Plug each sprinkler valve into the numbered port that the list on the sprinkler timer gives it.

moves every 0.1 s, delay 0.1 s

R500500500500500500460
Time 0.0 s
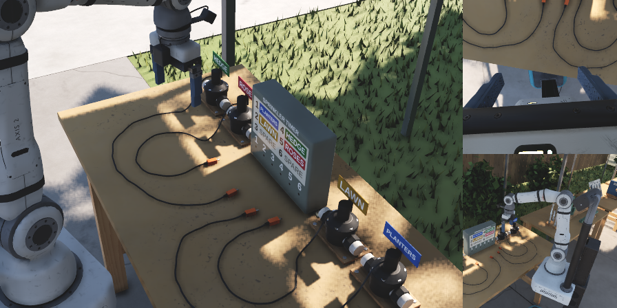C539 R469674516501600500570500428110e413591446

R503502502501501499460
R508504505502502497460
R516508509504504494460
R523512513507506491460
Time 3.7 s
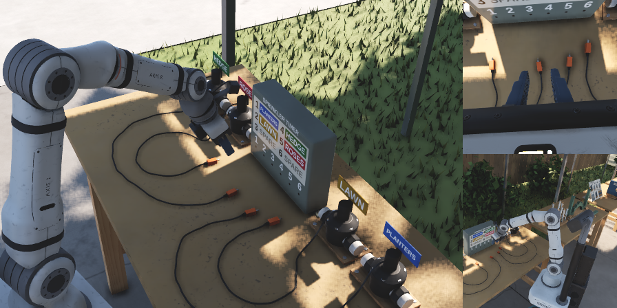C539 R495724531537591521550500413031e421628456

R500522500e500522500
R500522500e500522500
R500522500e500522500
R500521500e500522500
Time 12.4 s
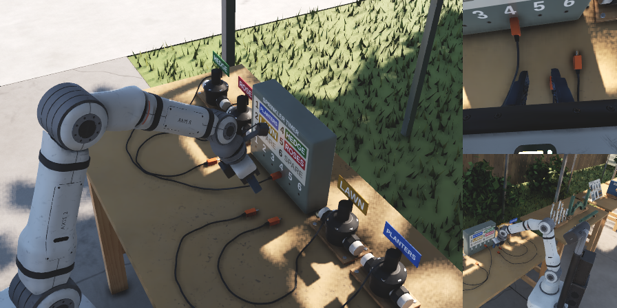C539 R512747522538590519544500410033e428649457

R489502483
R495501491
R498501497500501500500
hold
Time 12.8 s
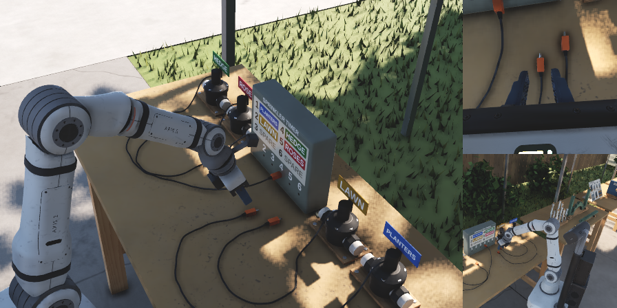C539 R506748515538591518544500410033e424647452

hold
hold
R503506502
R506513503500499501500
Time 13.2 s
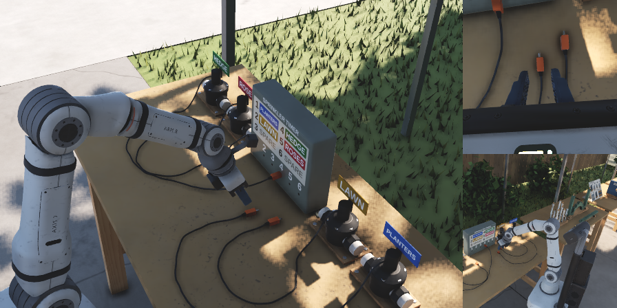C539 R506748515539590518543500410033e423647452

R509521503
R509524503
R506523503
R504520502
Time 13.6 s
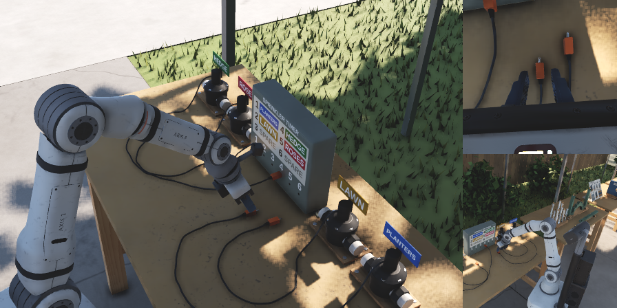C539 R510756516538591518544500410033e429649456

R502516500
R501512500
R499507500
hold
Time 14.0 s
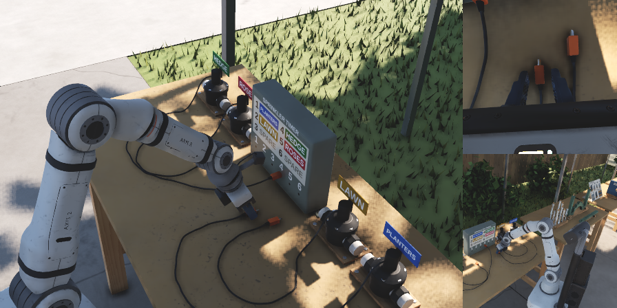C539 R511762516538591518544500410033e433650460

hold
R500500499500499500467
hold
R500500500500500500500
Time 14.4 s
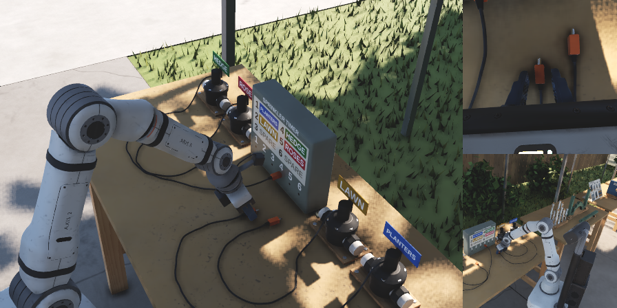C539 R510763516538591519544500410033e433650460

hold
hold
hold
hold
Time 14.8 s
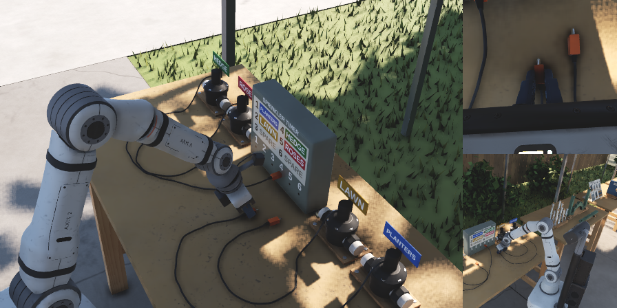C539 R510763516538591519544500410013e433651460

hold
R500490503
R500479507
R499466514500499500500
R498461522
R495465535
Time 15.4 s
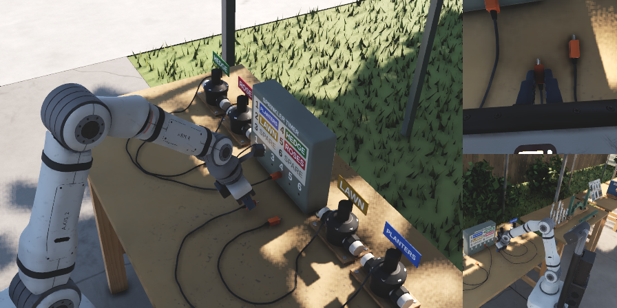C539 R510755519538591519544500410013e430649458

R492476545500499500500
R490489553
R489496555
R488500556500499500500
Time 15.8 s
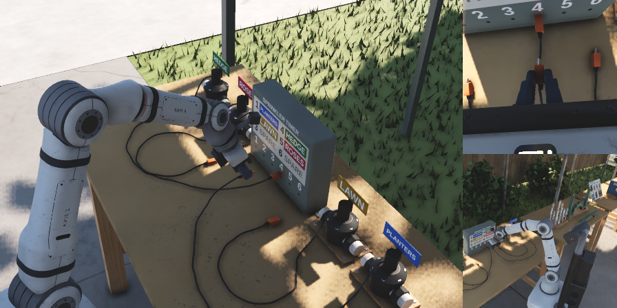C539 R507745536537591519545500411013e429650463

R489501555
R492503550501499500500
R497507542501499499500
R505513531
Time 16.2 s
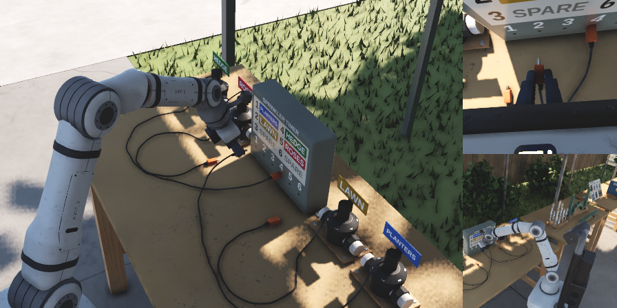C539 R503745557537591519546499411013e432656476

R511518521
R513518513
R511514507
R506507503
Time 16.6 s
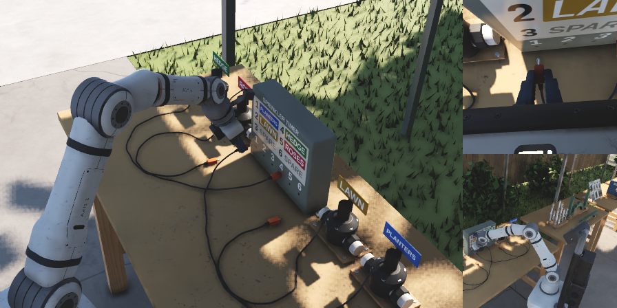C539 R506751567538591519547499412013e437662485

hold
hold
hold
hold
R501500500499500501500
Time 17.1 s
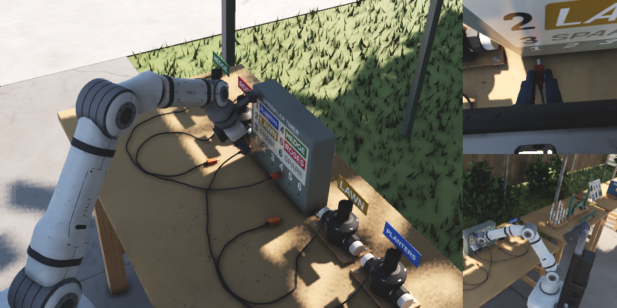C539 R508753568538590520547500412013e438663486

R502500501499500503500
R504500503498500504500
R505500503498500504500
R505500503499500503500
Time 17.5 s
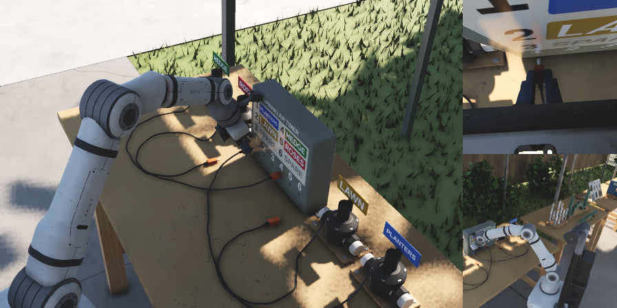C539 R509753569534592518547500412013e440664487

R505500502
R504500502
R505500502
R506500503
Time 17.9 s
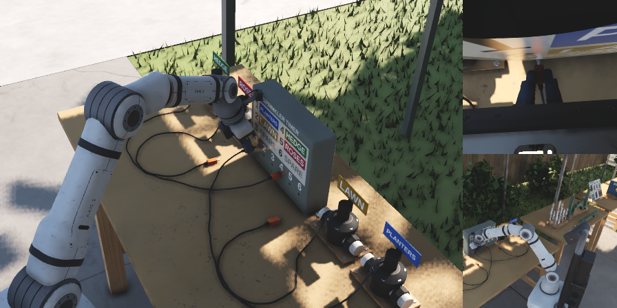C539 R510753569532593517547500412013e441666488

R507501503
R508501504
R509501504
R510501505
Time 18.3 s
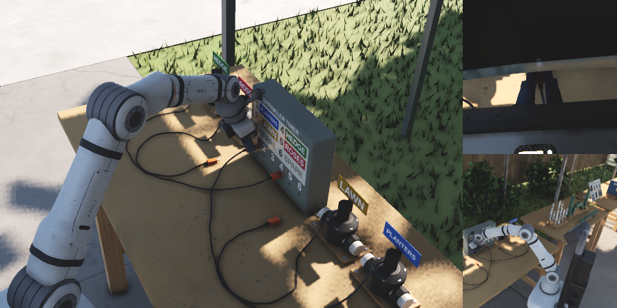C539 R511753570531593517547500412013e442667489

R509501504
R511501505
R513501506
R502502501500500500500
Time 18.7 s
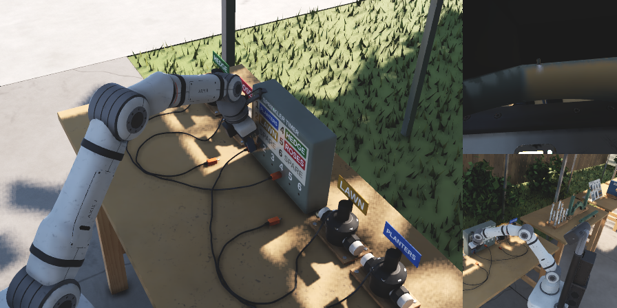C539 R512753570530594516547500412013e443668490

R502501501501500498500
hold
hold
hold
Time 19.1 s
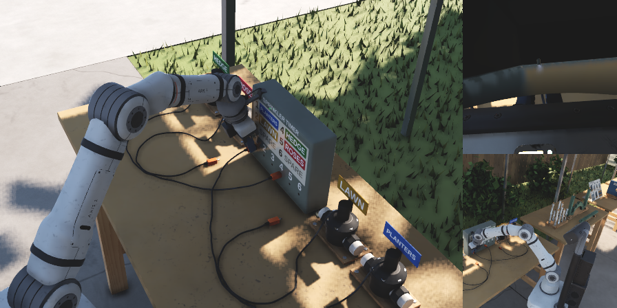C539 R512753570531594516547500412013e443668490

hold
R501501500501500498500
R500501499
R499501499501500499500
hold
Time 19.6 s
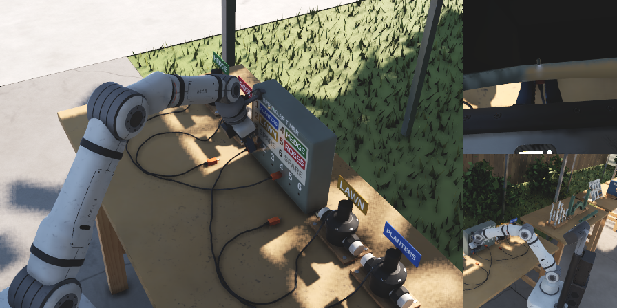C539 R512753570533593517547500412013e442667489

hold
R499501499500500500517
hold
hold
hold
